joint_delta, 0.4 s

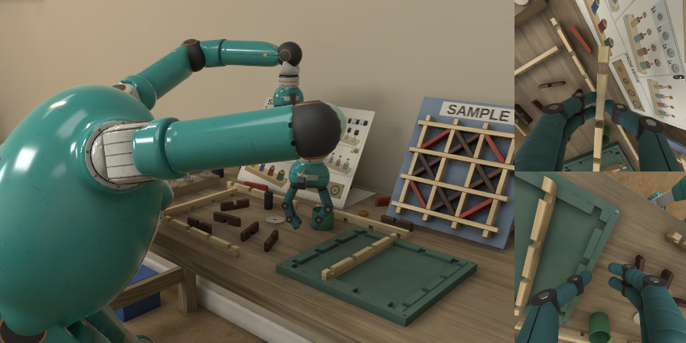R joints 119 65 -85 113 101 -79 -75, 463 -127 867, -2 4 -100, -85 53 4, 23, tips 0 -21 145, 12 19 147, -12 19 147. L joints 133 74 -94 89 -69 90 42, 554 257 976, 0 0 -100, 100 0 0, 6, tips 0 13 144, 12 -10 146, -12 -10 146. Torso joints 377. Base. Camera 26 -1198 1320, 28 92 -28, 96 -29 0

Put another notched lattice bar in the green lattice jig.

R525439506596488504483501t500500500i500499500m500499500 L501501501500500501500494t500476486i500518491m500518491
